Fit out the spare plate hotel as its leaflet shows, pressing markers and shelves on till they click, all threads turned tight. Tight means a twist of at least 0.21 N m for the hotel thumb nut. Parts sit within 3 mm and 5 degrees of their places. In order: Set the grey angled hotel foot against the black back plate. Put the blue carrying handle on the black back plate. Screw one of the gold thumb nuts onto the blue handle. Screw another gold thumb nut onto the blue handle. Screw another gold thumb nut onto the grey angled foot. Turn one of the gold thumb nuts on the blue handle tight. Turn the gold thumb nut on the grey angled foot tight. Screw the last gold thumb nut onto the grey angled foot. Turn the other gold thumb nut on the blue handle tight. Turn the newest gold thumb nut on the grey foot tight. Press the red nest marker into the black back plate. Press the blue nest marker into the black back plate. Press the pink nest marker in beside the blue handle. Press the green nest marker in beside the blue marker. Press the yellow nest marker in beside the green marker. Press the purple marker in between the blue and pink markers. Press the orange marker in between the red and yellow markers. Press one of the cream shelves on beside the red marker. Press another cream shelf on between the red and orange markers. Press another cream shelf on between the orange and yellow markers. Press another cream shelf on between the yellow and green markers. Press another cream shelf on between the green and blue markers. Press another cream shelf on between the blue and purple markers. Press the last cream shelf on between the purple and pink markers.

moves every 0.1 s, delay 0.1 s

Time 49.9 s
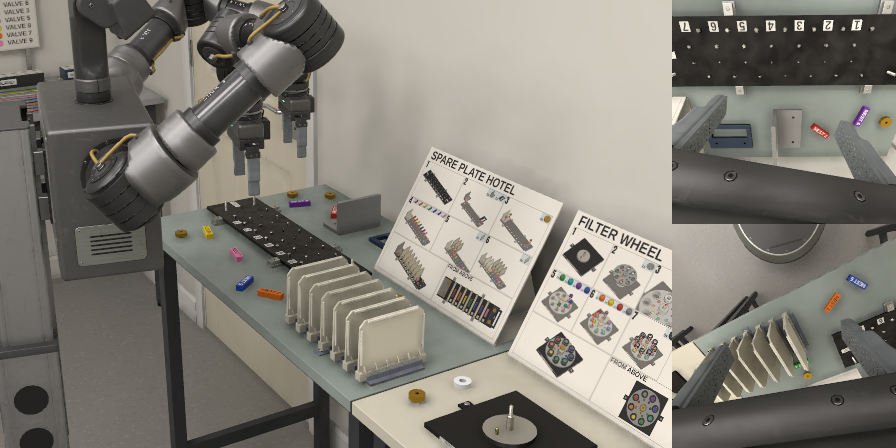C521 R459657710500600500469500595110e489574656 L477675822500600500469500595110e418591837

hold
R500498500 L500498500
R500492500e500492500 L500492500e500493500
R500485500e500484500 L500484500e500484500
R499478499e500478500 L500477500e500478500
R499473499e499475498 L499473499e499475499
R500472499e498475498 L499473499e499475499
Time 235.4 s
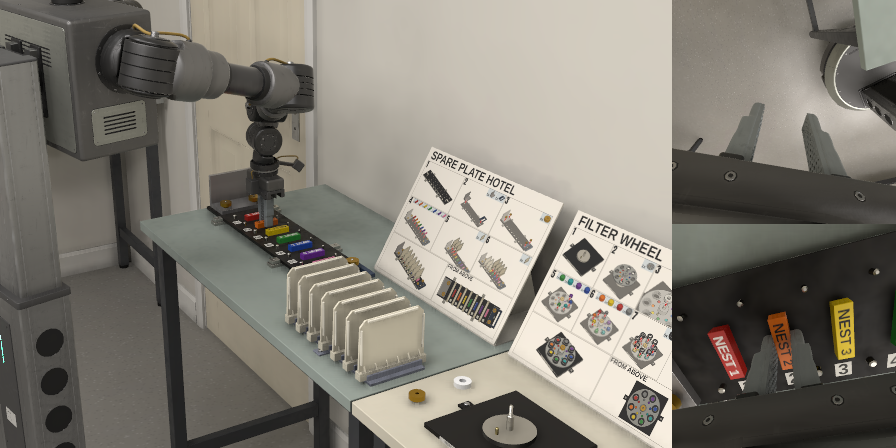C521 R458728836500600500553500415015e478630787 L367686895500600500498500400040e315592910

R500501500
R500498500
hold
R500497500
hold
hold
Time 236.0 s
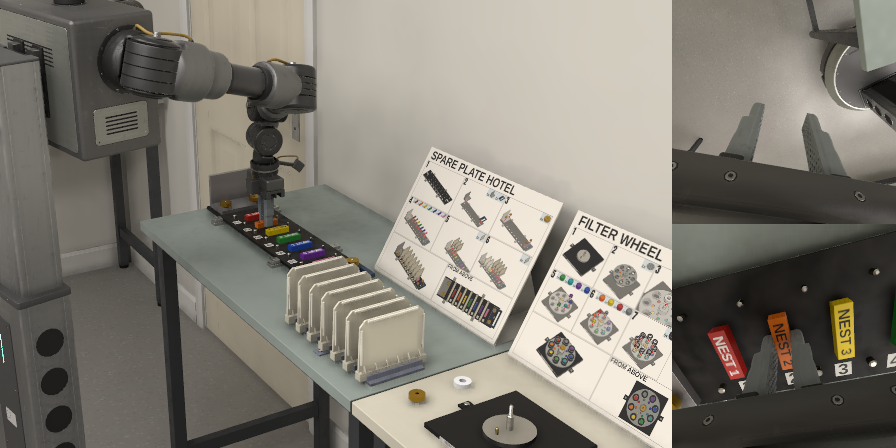C521 R458727836500600500553500415015e478630787 L368686895500600500498500400040e315592910

R500499500
R500500500500500500521
hold
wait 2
R500499500
R500488498
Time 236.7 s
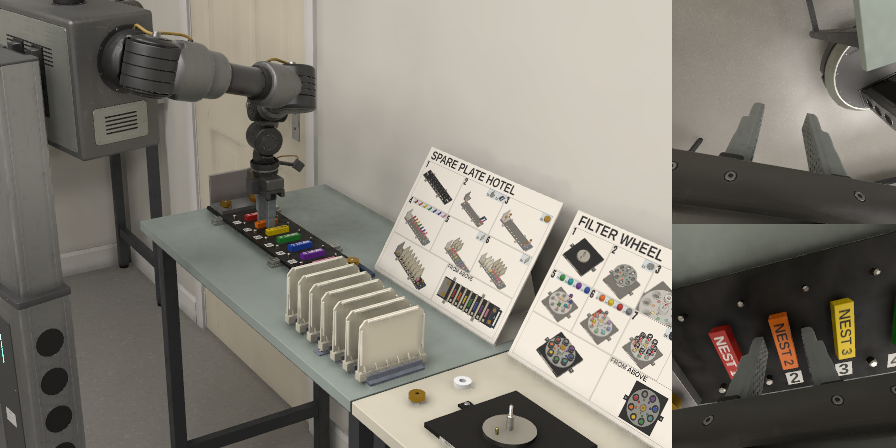C521 R458727837500600500553500415036e478630787 L368686895500600500498500400040e315592910

R501475494500500500494
R506466480
R511466464500500500500e533469474
R516473448e539470462
R518481439e537480455
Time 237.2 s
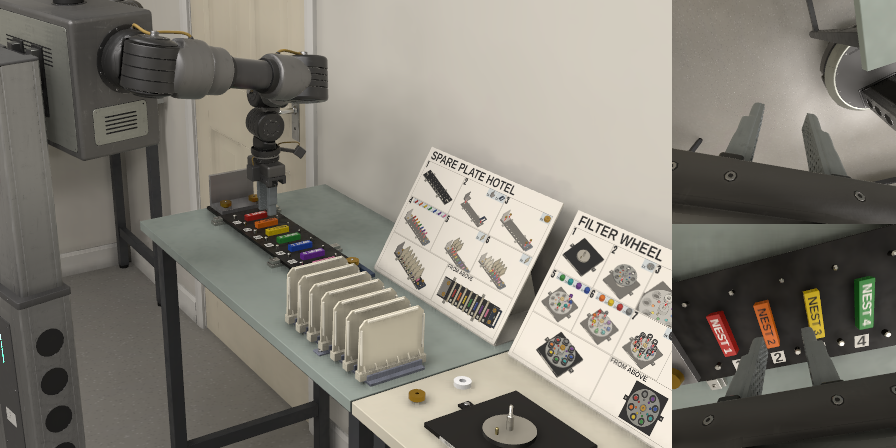C521 R461714827500600501553500415036e491619777 L368686895500600500498500400040e315592910

R518486435e535488448
R519487435e531481448
R518489435e526478449
R518488436e522481446
R518489434e520487438
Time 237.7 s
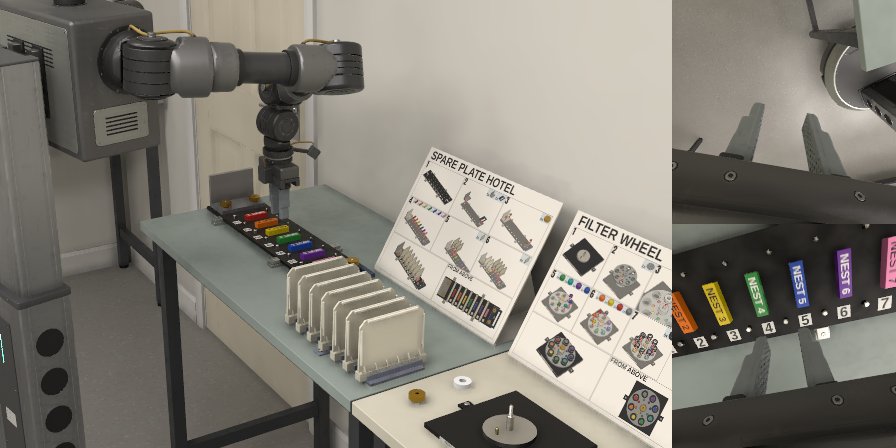C521 R470707796500600501553500415030e506610751 L368686895500600500498500400040e315592910

R518488435e516490434
R518489434e512490429
R518488435e506490427
R519488436e500489424
R518488436
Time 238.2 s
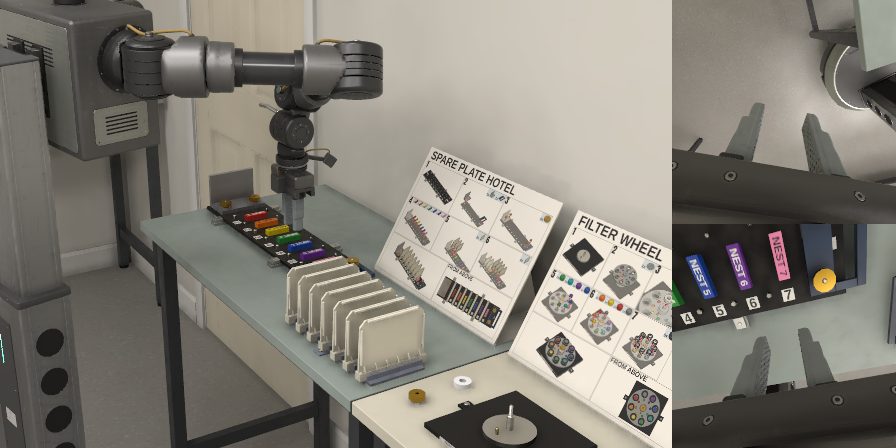C521 R479702767500600501553501415030e511606723 L368686895500600500498500400040e315592910

R518487436
R518489436
R518491437
R517494441
R512502456
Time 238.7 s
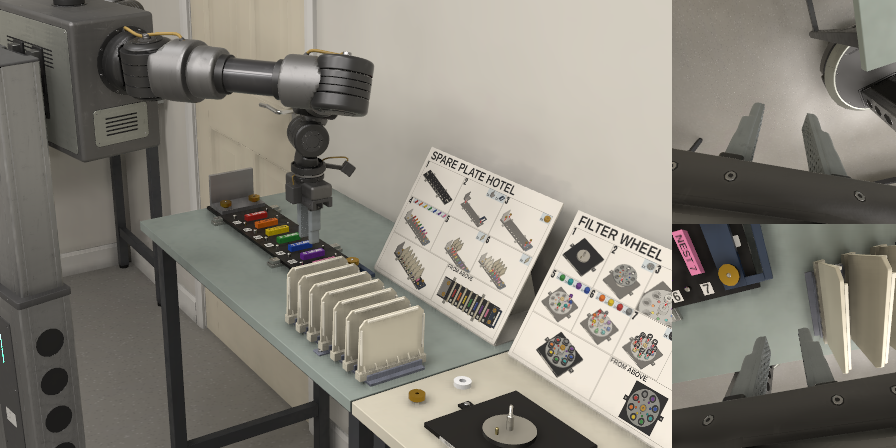C521 R488696735500600501553501415030e503603681 L368686895500600500498500400040e315592910

R508509471 L500500501
R504509486
hold
hold
hold
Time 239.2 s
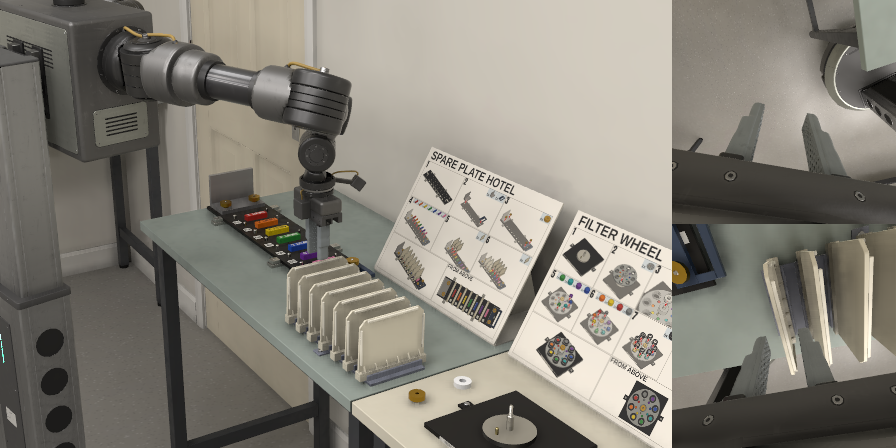C521 R492698721500600500553500415030e494605666 L368686895500600500498500400040e315592910

R500500500
R500507500
R500519501
R500527501
R500526501
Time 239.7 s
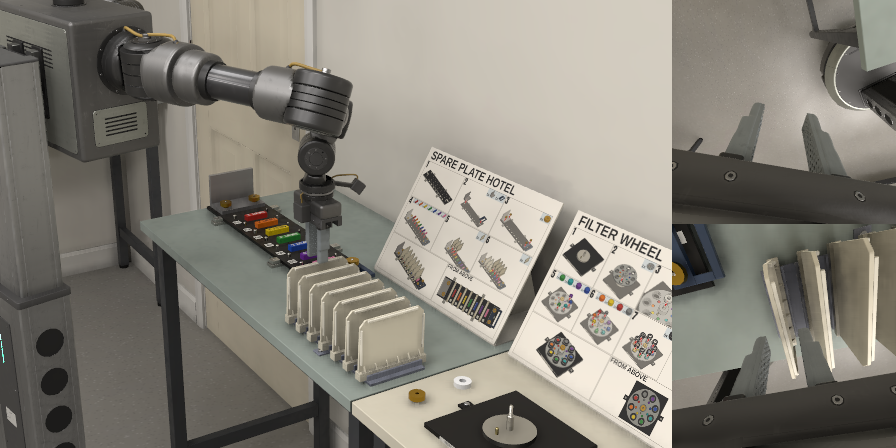C521 R492703721500600500553500415030e496607668 L368686895500600500498500400040e315592910

R500518500500500500470
R500508500
R500502499
hold
hold
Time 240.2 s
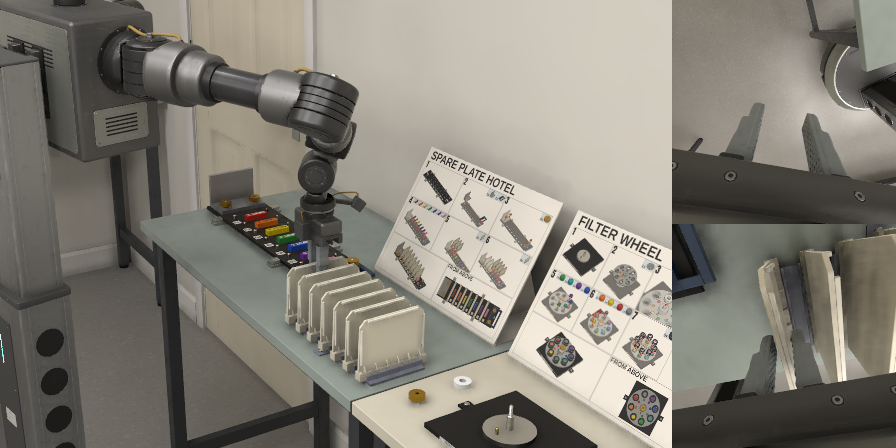C521 R492709722500600500553500415010e497609669 L368686895500600500498500400040e315592910

R500500500
hold
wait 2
R499488501
R498476505
R493469520
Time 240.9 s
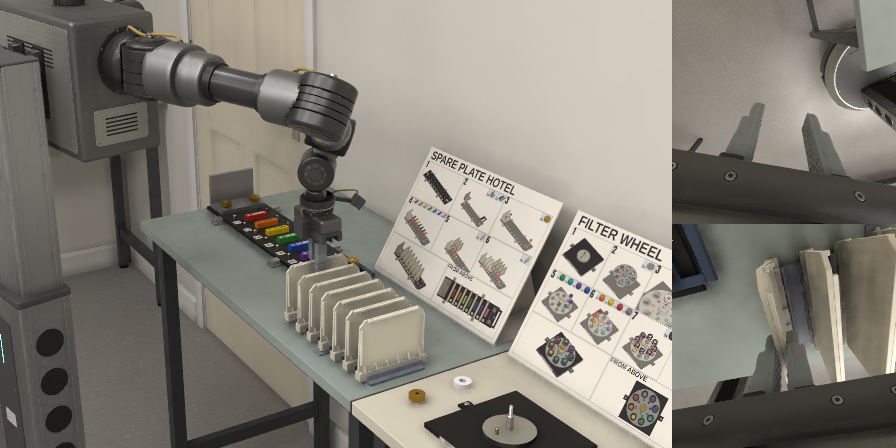C521 R492705722500600500553500415007e496607668 L368686895500600500498500400040e315592910

R488471537e522487538
R484479553e532487560
R482489560e531492573
R480496563e526496580
R479497562e519497581
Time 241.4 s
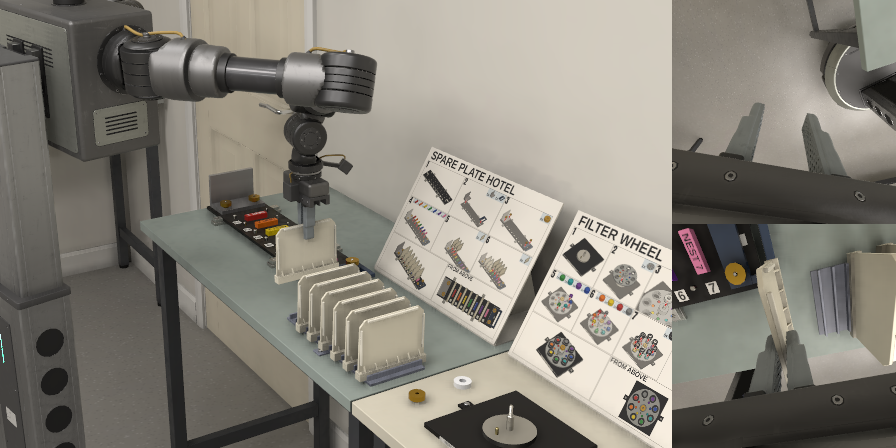C521 R484696747500600499553500415007e509603697 L368686895500600500498500400040e315592910

R478497561e511497581
R478497562e505497577
R479497562501500500500e498498574
R479497563e493498570
R479498562e487489570
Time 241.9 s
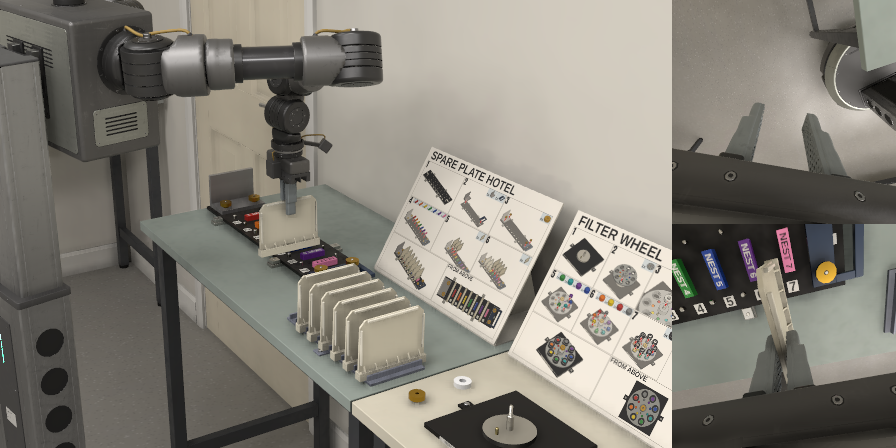C521 R473695778500600500553500415007e510601736 L368686895500600500498500400040e315592910

R479498562e481487569
R480496562e478489563
R479497561
R479497562
R480498562
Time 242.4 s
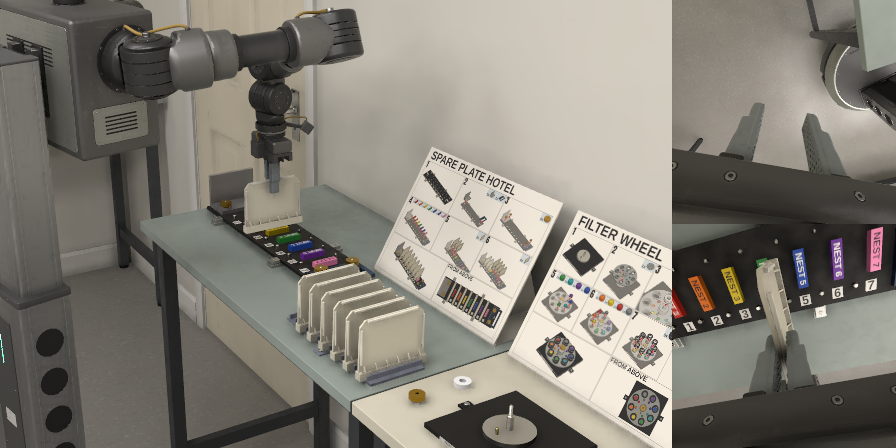C521 R462694809500600500553500415007e498598768 L368686895500600500498500400040e315592910

R480497562501500500500
R480497562
R479497561
R479500561e456502544
R481508557e455505541
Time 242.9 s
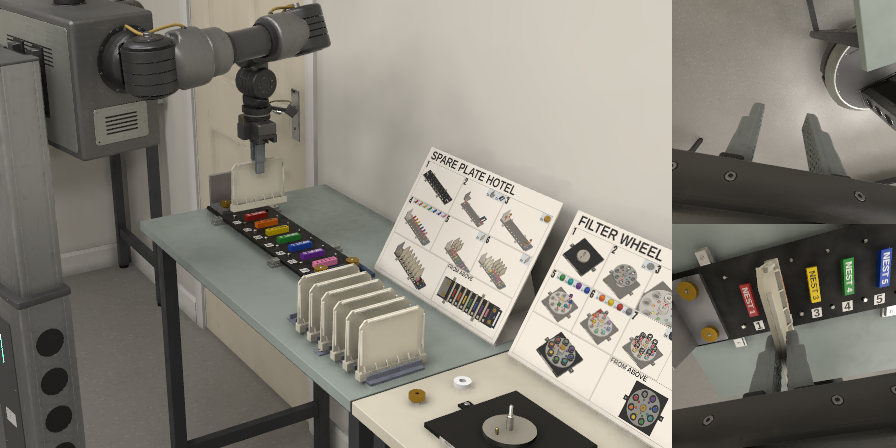C521 R452693840499600500553500415007e479599791 L368686895500600500498500400040e315592910

R484516550
R490521532
R496523514
R501517502
R501510500e499511499
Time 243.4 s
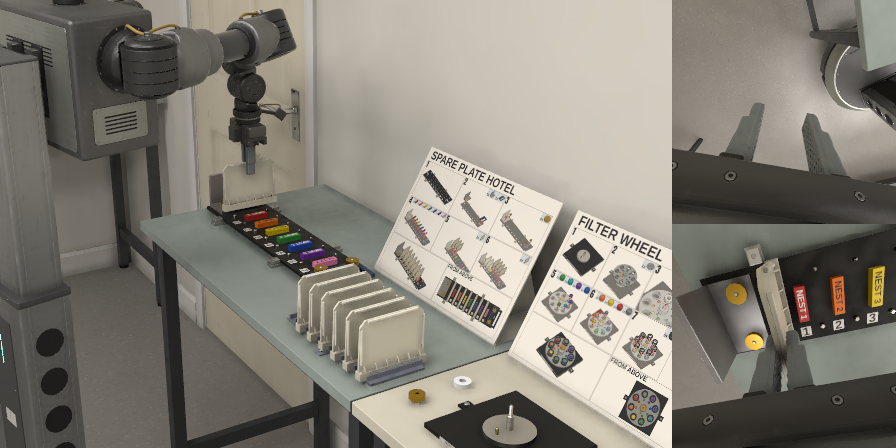C521 R446702854500600500553500415007e465607801 L368686895500600500498500400040e315592910

R501504499e501508499
hold
hold
hold
hold
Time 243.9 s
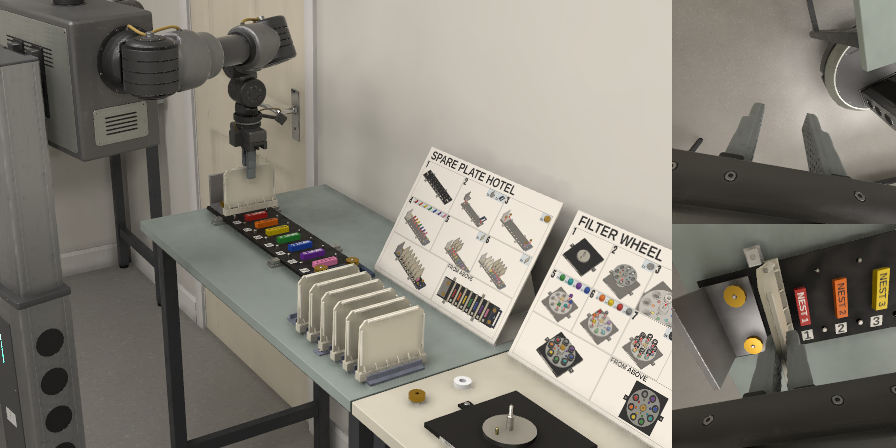C521 R447703854500600501553501415007e465609801 L368686895500600500498500400040e315592910

hold
hold
hold
R501500500
hold
